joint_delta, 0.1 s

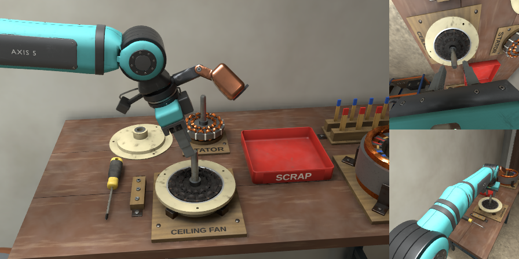R joints -26 -6 105 0 61 0, 607 261 162, 30 14 -94, -43 90 0, 40. Camera 841 -394 639, -26 80 -53, 95 30 -3

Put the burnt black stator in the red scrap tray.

R500509513500478500500
